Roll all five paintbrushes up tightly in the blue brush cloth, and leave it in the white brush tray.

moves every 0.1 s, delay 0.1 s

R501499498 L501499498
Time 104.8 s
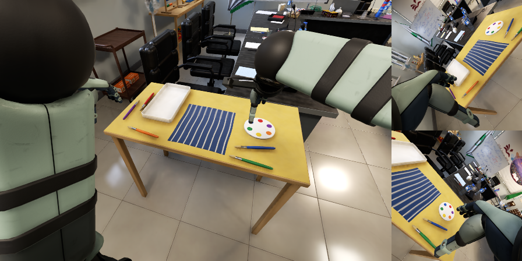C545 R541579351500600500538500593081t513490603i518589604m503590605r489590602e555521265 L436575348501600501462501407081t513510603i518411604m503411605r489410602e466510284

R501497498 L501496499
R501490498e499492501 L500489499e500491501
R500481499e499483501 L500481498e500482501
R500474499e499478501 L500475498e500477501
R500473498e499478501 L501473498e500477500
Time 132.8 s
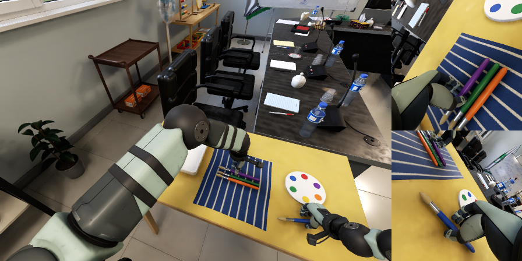C545 R593663302500600500511500599023t513521605i517557606m504558605r490558602e618566233 L542661348486593465455463419011t513472604i518449605m503450605r489452602e491560313

Rt500507499i500493499m500495500r500495500 Li500499500m500499500r500499500
Ri500494500m500495500r500495500 Lt500501500i500499500m500499500r500499500
Rt500501500i501500500m500495500r500495500 Lt500503500i500497500m500497500r500497500
Ri500501500m500495500r500499500 Lt500504500i500497500m500497500r500497500
Rt500506498i500496498m500499499r500499500 Lt500502500i500498500m500497500r500496500
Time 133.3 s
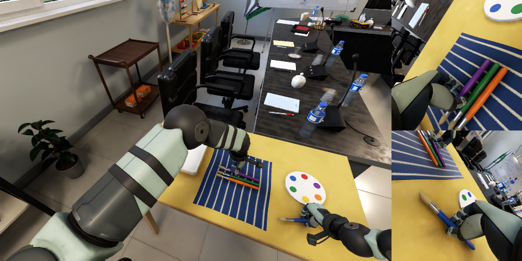C545 R593663302500600500511500599012t513526605i518550606m504551606r490551603e618566233 L542661348486593465455463419015t513475605i518446606m503448605r489450602e492560314

Rt501512497i499492498m500499499r500498499 Lm500498500r500496500
Rt501517494i499490497m500498498
Rt501517494m500497498
hold
Rm500496499
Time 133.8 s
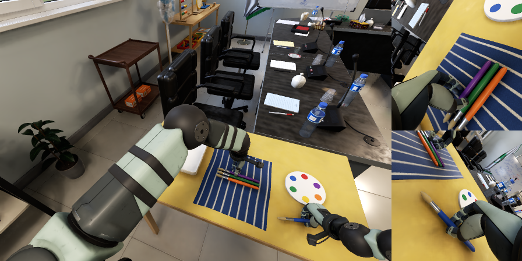C545 R593663302500600500511500599010t513527605i517549606m503550605r490550602e618566233 L542661348486593465455463419020t513477605i518445606m503445605r489445602e492560314

Ri500490497 L499498499r501500500
Rr500498499 L499493499
L499487500
L499478500
R498499499 L497473500500499500500t500501500i500499500m500499500r500498500
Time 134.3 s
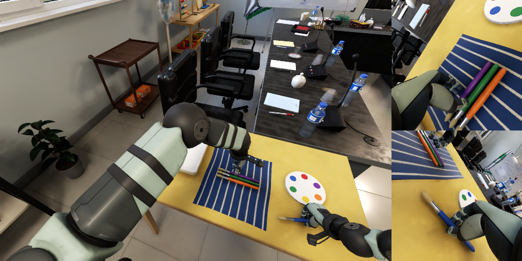C545 R593663302500600500511500599010t513527605i518549606m503550605r489550602e618566233 L542658348486593465455463419020t513477605i518445606m503445605r490445602e491558313

R498493499 L491475503501496501500t500504500i500496500m500496500r500495500
R499484500 L484482508502491501500m500496500
R499473501 L473491513504483502500
R497468501 L462498518505476503500
R489470507500502500500e496485503 L450500525506470503500e483499510
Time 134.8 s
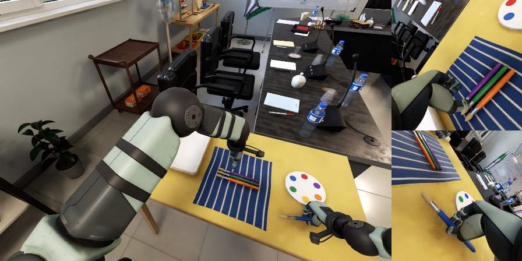C545 R593657302500600500511500599010t513528604i518549606m503550605r489550602e618562231 L536648351488594467467465412027t513480605i518441606m503441605r490440602e487549312

R479478514500504500500 L442501530507467504500e481502512
R465489526500506500500 L437502533508466504500
R453497535500507500500 L436503533508466505500
R445502540500508500500 L435503533508465505500
R442502541500508500500 L436502532508466504500
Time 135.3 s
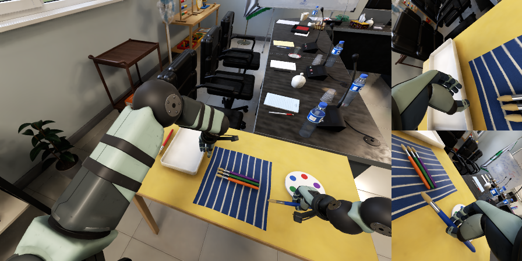C545 R581648312500600500518500598010t513528604i518549606m503550605r489550602e610554247 L508649368499597475524476406027t513481605i518441606m503441605r490440602e478549318

R440501542500508500500e442504565 L436501532508465504500
R441501541500508500500t500515495i499489496m500497498 L438501531508466505500
R445501538501508500500 L440501530508466505500
R453501533501508500500 L445501528508467505500
R465500524500506501500 L452500524507470504500
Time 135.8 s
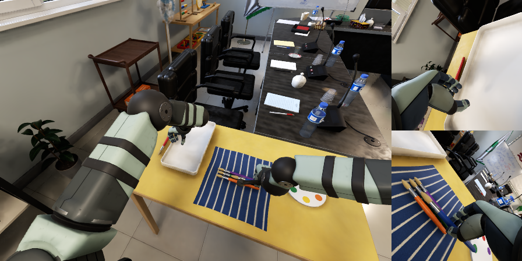C545 R553650333500600500532500595010t513527604i518549606m503550605r489550602e582555277 L477651385503599490576491435028t513481605i518441606m503441605r490440602e473559323

R479500514500504500500 L463500518506476503500
R492499505 L477499511504484502500
L488499505503490502500
R501499499 L495498501
hold
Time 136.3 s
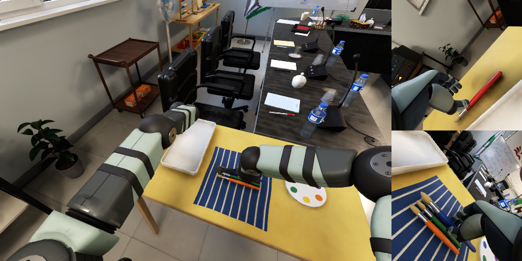C545 R542650341500600500538500592010t513527604i518549606m503550605r489550602e570558283 L460651395500600499595499469028t513481605i518441606m503441605r490440602e474577325

hold
hold
hold
L500499497
R502499498 L501499495
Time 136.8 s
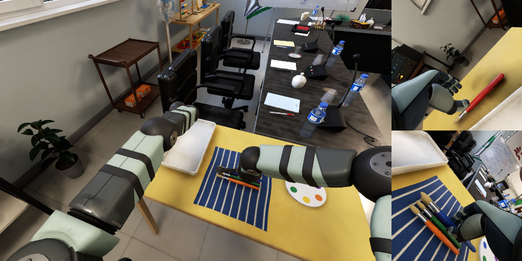C545 R542650341500600500538500592010t513527604i518549606m503550605r489550602e570558284 L459651396500600500595500470028t513481605i518441606m503441605r490440602e474578325

hold
L500498496
hold
hold
R501502499 L501501497
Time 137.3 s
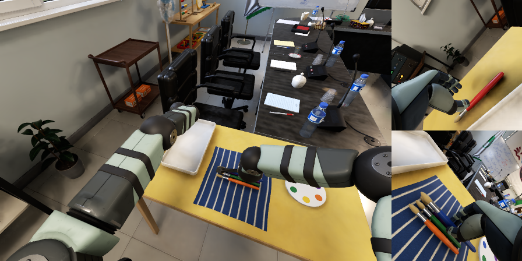C545 R543650341500600500538500592010t513527604i518549606m503550605r489550602e570558283 L460651395500600500595500470028t513481605i518441606m503441605r490440602e474577325

R501504499 L503505496500501500500
R501509499 L506511496500502500500
R501513499 L506516496500502500500
R501515499 L504519496
R501514499 L502519497
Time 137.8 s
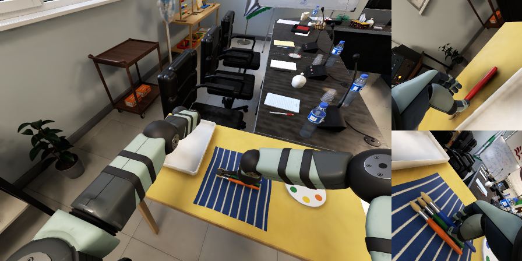C545 R543655341500600500538500592010t513527604i518549606m503550605r489550602e570560284 L462657394500600499595500468028t513481605i518441606m503441605r490440602e475581324

R500510499 L500514497
R500507498t499511497i500491497m500498499r500499500 L500508497t500497500i500503500m500502500r500502500
Rt500504499i500497499m500499500r500499500 Lt500494500i500506500m500506500r500505500
Rt500499500i500501500m500501500r500501500 Li500506500r500505500
Lt500495500i500506500m500506500r500506500
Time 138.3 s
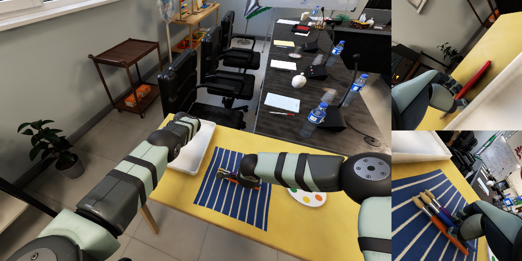C545 R543659341500600500538500592011t512526605i518549606m503550605r489550602e569564285 L462663394500600499595500468020t513477605i518444606m503444606r490443602e475588323

R500499499i500501500m500501500r500501500 Lt500496500i500506500m500506500r500506500
Rt500500499i500501500m500501500r500501500 Lt500496500i500506500m500506500r500506500
Rt500497500i500503500m500503500r500503500 L499499497t499500500i500507500m500506500r500506500
Rt500496500i500504500m500504500r500504500 Lt500495499i500503499m500501499r500507500
Rt500497500m500503500 Lt501488496i500505497m500501498
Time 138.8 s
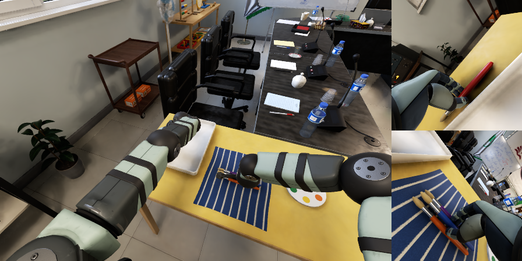C545 R543659341500600500538500592016t512524604i518553606m503553605r489553602e569564285 L462663394500600500595500468012t513475605i518451607m503451606r490451603e475587323

Rt501500500i500503499m500501500 Lt502482494i499506497m500502498r500503499
Rt500501500i500501499 Lt501484494i499507497r500503498
Lt500485495i499509497m500504499r500504498
R500498499 Li500510496r500503499
R500493499e504501499
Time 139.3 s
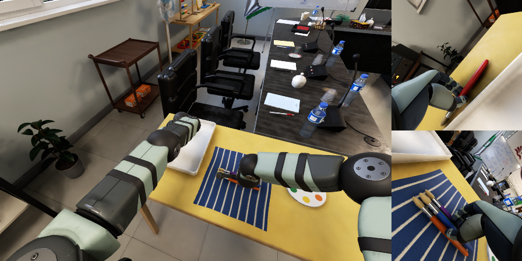C545 R543659341500600500538500592020t513523605i518555605m503555605r489555602e569564285 L462663394500600499595500468010t514472604i517450606m503451605r489454602e475587323

R500486499e505494497
R501478498
R503472498t500499500i500502500m500502500r500502500 L500497497
R512475496t500496500i500504500m500505500r500505500 L499491497
R524480495 L499483497
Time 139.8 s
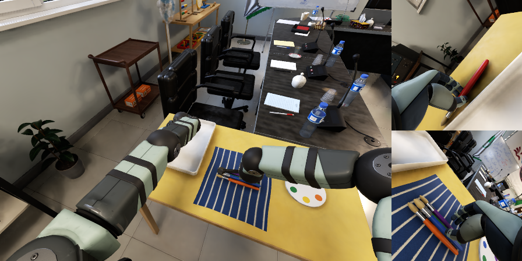C545 R544649341500600500538500592021t513523605i518556605m503556605r489556602e571559283 L462663394500600499595500468010t514473604i518450605m503451605r489454602e475587323

R542487492 L500473497
R556491490 L501467496500501500500
R565493488e549496468 L507470494499505500500
R567493487500499500500e548499464 L513478489498509499500
R569493486e544500461 L523489484496515498500
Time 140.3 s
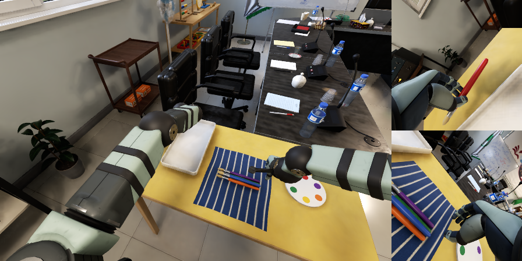C545 R569644336500600500538500592028t512519605i518559605m503560605r489560602e589552272 L464650393500600499593499463010t514473604i518450605m503451606r489454602e474573324

R567493487500499500500e538501461 L533496479494521497500
R564493488 L545500472492527496500t499486495
R556494489 L553500468491531496500
R540495492 L557500466491532496500
R524497495 L558501465491532496500
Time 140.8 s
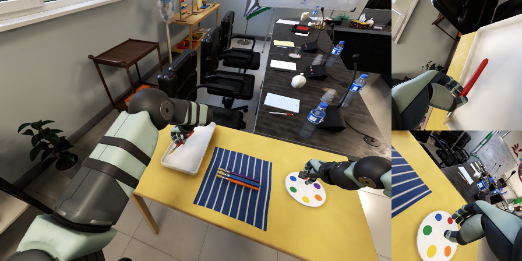C545 R601641330500600500537500593028t512519605i518559605m503560605r489560602e607553253 L485648380502599486568488428010t513473604i518450605m503451606r489454602e473556322

R511498498 L560501465490532495500
L560501464490532495500
L560500465491532495500
L560500464491532495500
L558500466491532495500
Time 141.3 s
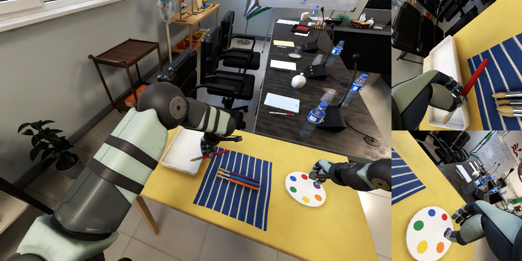C545 R605641330500600500537500593028t512519605i518559605m503560605r489560602e609553250 L516649361496595470517471406010t513473604i518450605m503451606r489454602e481550316

L553500469491530496500
R498499499500499500500 L544500474492526496500
L536500479494522496500
L523500485496516497500
L513500491497510499500t498486495i499509497m501504498r501503499
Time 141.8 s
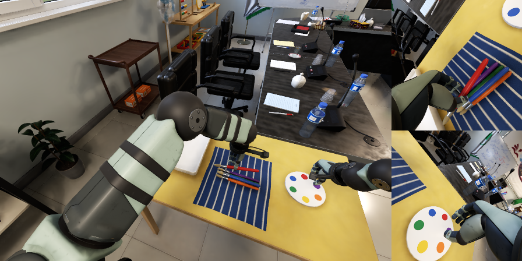C545 R605641330500600500536500593028t512519605i518559605m503560605r489560602e608553250 L540649346485591462470459414010t513473604i518450605m503451606r489454602e490551311

L505499496
R499499500 L501499498500501499500
hold
hold
hold
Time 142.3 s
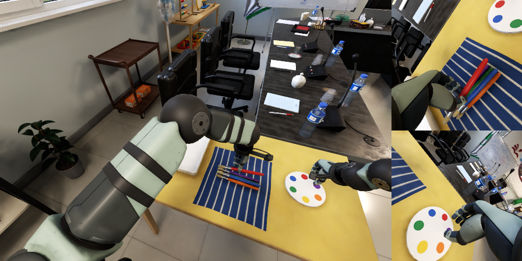C545 R605641330500600500536500593028t512519605i518559605m503560605r489560602e609553250 L542649345483591461465458417010t513473604i517450605m504451605r490455602e491552311

hold
R498499499 L498499501
L498499502
R497499500
L498500500
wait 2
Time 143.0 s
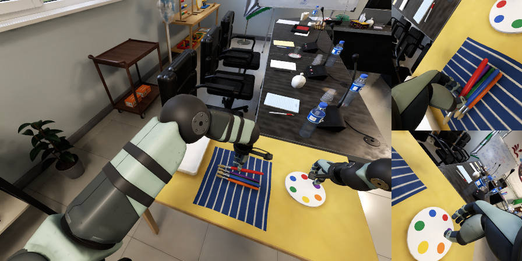C545 R605641330500600500536500593028t512519605i518559605m503560605r489560602e608553250 L542649345484591461465458416010t513473604i517450605m504451605r490455602e491553311

L498501499499502499500
L498504500499505497500
L498509500499507496500
L498514500499508496500
L498516500499506497500
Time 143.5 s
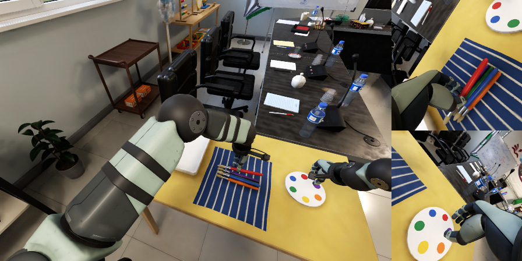C545 R605641330500600500536500593028t512519605i518559605m503560605r489560602e608553250 L542651346484591461459458419010t513473604i517450605m504451605r490455602e490554312

L499514500
L499510499
L499506499t499489497i500507498m500503499r500501499
Lt500496499i500502499m500501499r500501500
R499498499 Lt500501500i500499500m500499500r500499500
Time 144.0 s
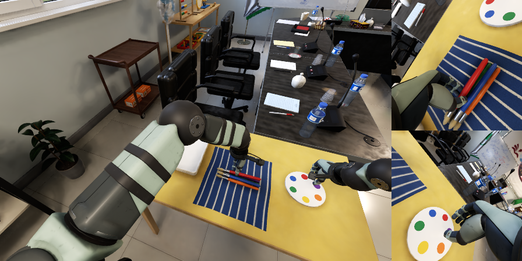C545 R605641330500600500536500593028t512519605i518559605m503560605r489560602e608553250 L542658346484591461454458422010t513473604i517450605m503451605r490455602e490558314

hold
R499499499 Lt500501500i500499500m500499500r500499500
Li500499500m500499500r500498500
Lt500503500i500497500m500497500r500497500
Lm500497500r500497500
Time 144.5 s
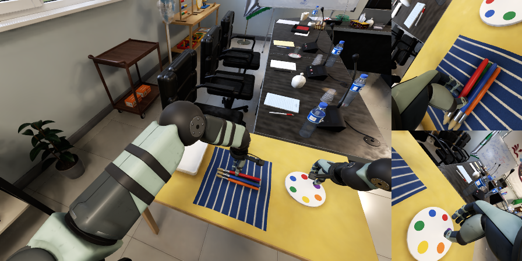C545 R605641330500600500536500593028t512519605i518559605m503560605r489560602e608553250 L542658346485591461454458422014t513475604i517448606m503449606r490454602e490558314

Lt500502500i500497500m500496500r500495500
Lt500499500r500493500
Lt500499500
hold
R497499500t500498500i500501500m500501500r500501500 L498498499
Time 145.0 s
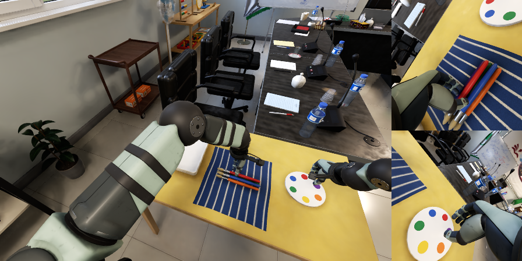C545 R605641330500600500536500593028t512519605i518559605m503560605r489560602e608553250 L542658346485591461454458422019t513477604i517445606m503445606r490446602e490558314

R489502506t500495500i500505500m500505500r500504500 L499493499
R479506513t500494500i500506500r500505500 L499487500
R464511524t500496500i500504500 L498479500
R452516533e470515544 L495474503501500499500t500501500i500499500m500499500r500499500e491486501
R446518537 L486479515508497497500t500505500i500496500m500495500r500495500
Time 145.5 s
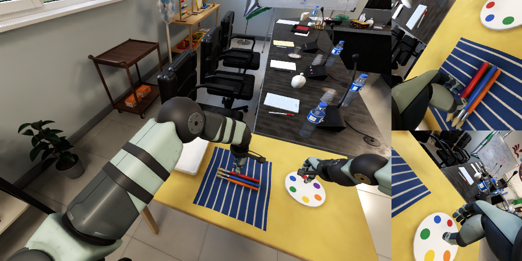C545 R597643336500600500536500593038t512514605i518565605m503564605r489565602e603554258 L542653346484591461454458422019t513476604i517445606m503445606r490445602e488555314

R447518536 L474490529515495496500t500508500i500492500m500492500r500492500
R458513528 L465501540520493494500t500509500i500491500m500492500r500491500
R470509519 L462508544522492494500
R485504509 L466509538520493495500
L476507527516495496500
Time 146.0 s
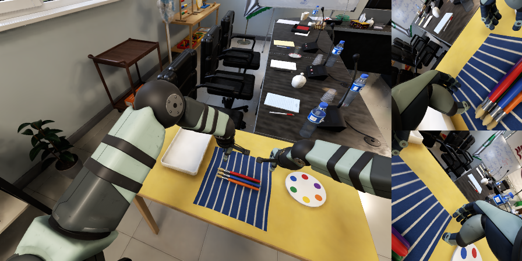C545 R575651352500600500536500593038t512514605i518565605m503565605r489565602e587562276 L530649362495599485459484410037t513485604i517436606m503436606r490435602e479549317

L487504515510497497500
hold
hold
L499499499
L499499499
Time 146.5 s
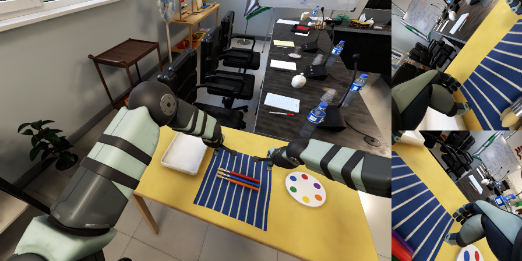C545 R574652353500600500536500593038t512514605i518565605m503565605r489565602e586562277 L524651371500600500463500407039t513486604i517435606m503435606r490434602e476551319

hold
hold
R500499499
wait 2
R500499499 B503500501
B511499502
B520499503
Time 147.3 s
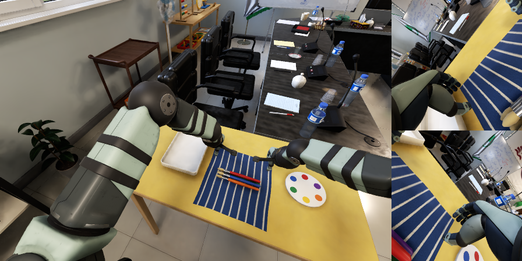C545 R574651353500600500536500593038t512514605i518565605m503565605r489565602e586562277 L524651371500600500463500407039t513486604i517435606m503435606r490434602e476551319

B522499504
B514500503
hold
hold
R497494493
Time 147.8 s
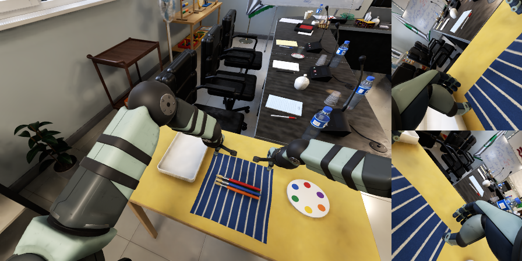C546 R574652351500600499536501593038t512514605i518565605m503565605r489565602e585562275 L523652370500600499463499407039t513486604i517435606m503435606r490434602e475550317

hold
hold
hold
hold
hold
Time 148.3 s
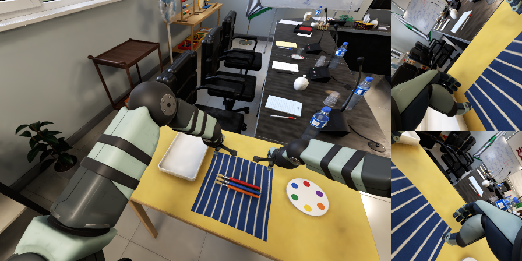C545 R574652352500600500536500593038t512514605i518565605m503565605r489565602e586562277 L524652371500600499463499407039t513486604i517435606m503435606r490434602e476551318

R499500497 L500500497
R499505497 L502505497
R500511497500501500500 L504511497
R500516497 L505515496500501500500
R500519498 L504518496
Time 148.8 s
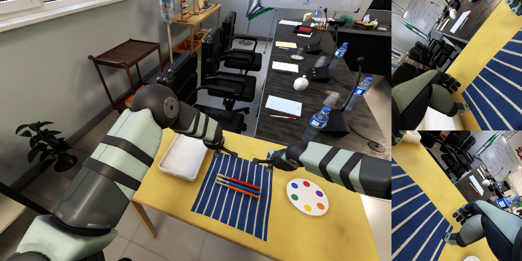C545 R574655352500600500537500593038t512514605i518565605m503565605r489565602e586563277 L525654370500600500463500407039t513486604i517435606m503435606r490434602e477552319

R500519498 L502518497
R500517498 L500516498501500500500
R499512499 L499512499
R499507499 L499507499
L500503499
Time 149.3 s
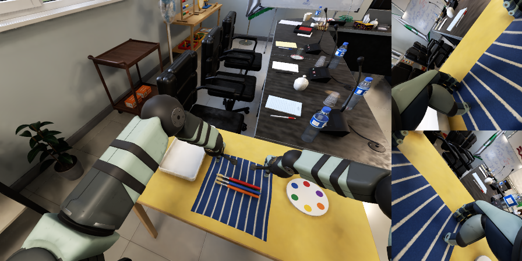C545 R574663352500600500537500593038t512514605i518564605m503564605r489565602e585569279 L526663369500600500463500407039t513486604i517435606m503435606r490434602e479559320

Ri500501500
Rm501501500 Li500501500
Lm500499500
Rt501500500
Rt501502500i500499500m500499500r500498500 Lt500498500i501502500m500502500r500502500
Rt500505500i500496500m500496500r500495500 L499502499500500500500t500495500i500506500m500505500r500505500
L499502499501500499500m500505500r500505500
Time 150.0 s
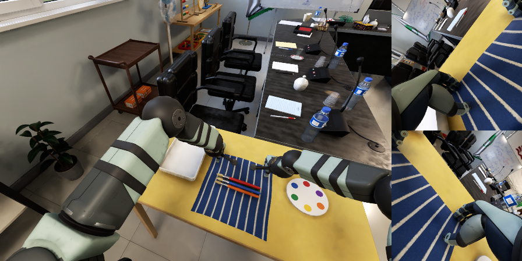C545 R574663352500600500537500593038t512514604i518564605m504564605r489564602e585570279 L526663370500600501463501407038t513486604i518435606m503436605r490435602e480560321

Rt500505500i500496500m500496500r500495500 Lt500495500i500506500m500505500r500505500
Rt500505500i500496500m500496500r500495500 Li500506500m500505500r500505500
R500503499i500496500m500496500r500495500 Lt500495500i500506500m500505500r500505500
Rt500505500i500496500m500496500r500495500 Lt500495500i500506500m500505500r500505500
Rt500505500i500496501m500496501r500495500 Lt500495500i500507500m500505500r500505500
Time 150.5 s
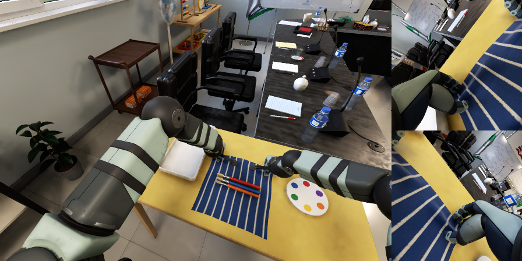C545 R574663352500600500537500593028t512518605i518558605m504558605r489556602e585570280 L526663370501600502463502407025t512482605i517444606m503444605r490443602e480560321

Rt500506499i500496500m500496500r500495500 L499503499t500494500i500507500m500505500r500505500
Rt501506500i500495500m500496500r500495500 Lt500494500i500507500m500505500r500505500
R499503498499500500500t500505500i500494500m500495500r500494500 Lt500494500i500507500m500505500r500505500
Rt500504500m500496500r500494500 Lt500493500i500508499m500505500r500506500
Rt500506500i500494500m500495500r500494500 Lt500493499i500508498m500506499r500506500
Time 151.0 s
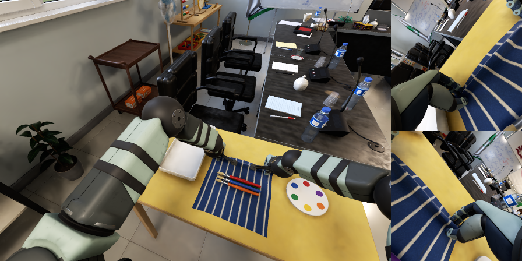C545 R574663352500600500537500593015t512525605i518553606m504552605r489548602e585570280 L526663370501600502463502407010t512475605i518453607m503452606r490451602e480560321

Rt500506500i500493500m500495500r500494500 Lt500493500i500508498m500506500r500506500
Rt500506500i500493500m500495500r500494500 Lt500493500m500505500r500506500
Rt500506500i500493499m500495500r500494500 Lt500498499m500505500r500506500
Rt500506500i500492498m500495500 Lt501494498i500501499m500501499
Rt500506500m500495500 Lt501489497i499504499m500502499
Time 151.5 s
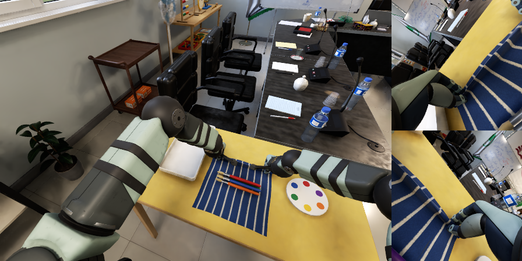C545 R574663352500600500537500593000t512531605i518544606m504545605r489539603e585570280 L526663370501600502463502407000t512472605i518459605m503460605r489460603e480560321

Rt500503499i500494498m500495499 Lt501486496i499505498m500502499
Rt500506498i499498499m500497499
Rt501511496i499495498
Rt501516495i498493498m500497498 Lt501487496i499507497
R499501497500500500500t502522492i498489496m500495497 L498500499t502480493i499511496m501504498
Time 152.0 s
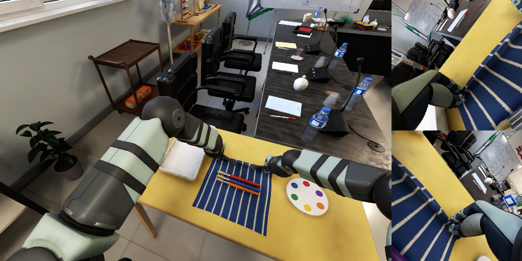C545 R574663352500600500537500593000t512532606i518543606m504543606r489538603e585570280 L526663370501600502463502407000t512469605i518458605m503460605r490461603e480560321

R499498496t503528488i498485494m500493496 L498497498t503475489i499514494m501506497
R499491494502500499500 L497491496502500500500t503475489
R497483491503500499500 L497483492503500499500
R495476486504500498500t503528488 L495476487503500499500i499515493
R494472483504500498500i498484493m501494497 L494473484503500499500
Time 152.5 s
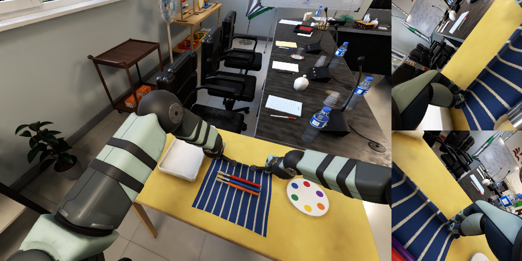C545 R573659349501600503537497593000t512533605i518544606m503541605r489538603e586566277 L525658367502600504463504407000t512468605i516458605m504460605r490461603e479556319

R492474479504500499500 L492475480503500499500
R490479475503500499500e509486490 L491479476503500499500m500506496
R488486471502500499500 L489486472502500499500t503475489m500507496
R488493469502500499500 L488492470502500499500
R488502468503500499500 L487501469503500499500
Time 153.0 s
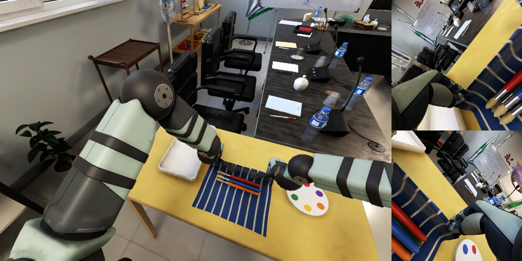C545 R568648338503600509537490592000t512534605i517545606m502541605r489538603e591557272 L520648356503600509463509408000t512467605i519459605m502461605r490461603e476543316

R488511469503500498500 L489510470504500499500t503475489
R490516476503500498500 L491516476503500499500
R493517484503500499500 L494516484503500498500
R496514490503500499500 L496513490503500499500
R497510494 L497510493503500499500
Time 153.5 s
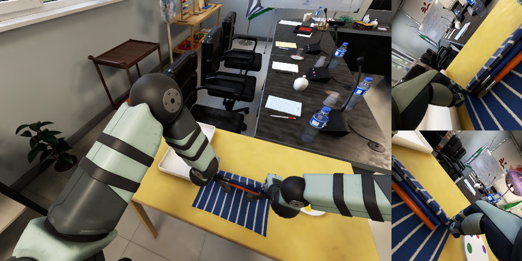C545 R564654326506599515537484592000t512534605i517545606m502541605r489538603e590559273 L516654344506599514463516408000t512467605i519458605m502461605r490462603e479545315

R498505496501500499500t503521491i499488495m502497498r500503500 L498505496t502481492i497511495m502503498r500497500
R498501497t501505497i500502500m501506500r500509500 L498501497t501495497i499497500m501494500r500493500
R498500496t501491499i501509499m500512500r500515500 L498499497t501508499i500489500m501487500r500485500
R498499496t500488499i501512499m500513500r500514500 L498499496t502511500i502486501m501487500r500485500
R498498496500498500500t500486500i501510499m500511501 L499498496499502501500t501513501i501488499m501488500r500490500
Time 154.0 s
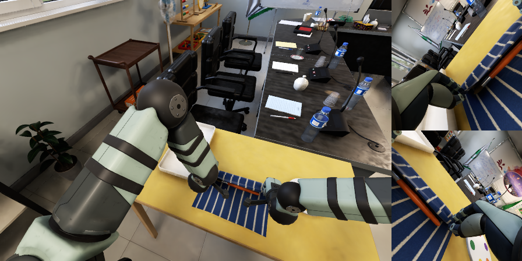C545 R563656324507598516536483591005t513532604i517549606m503549605r489549602e590561275 L515656343507598516463518409004t512469604i517452606m503452605r489451602e482548315

R498495497499495501500t500493500i500505500m501505501r500505500 L499495496498505501500t500506500i500494499m500494500r500495500
R499491501497490501500t500498500i499500500m500501500 L501491500497510501500t500502500i500499499m500498500
R499487506496485501500i500499500e518489482 L504488504496515502500
R500486513495482501500m500499500 L508487510496518502500
R502488516495482501500 L510489512496519502500
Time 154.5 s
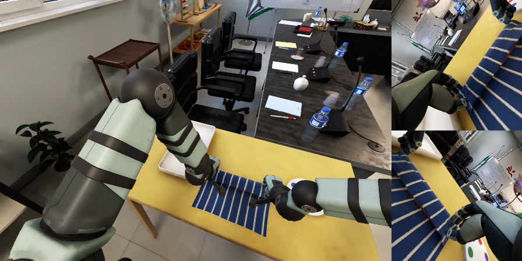C545 R563653325503599512521487597021t512523604i517556605m503556605r489556602e594557270 L516652343506599511448512415021t513477604i518444605m504444605r489444602e476543316

R502492518495481500500 L510494514496519503500
R501498518496481500500 L510498514496519503500
R500502516496482500500 L510502511497519503500
R499505513496482500500 L509505508497519503500
R496507506496483499500 L506508502497517503500
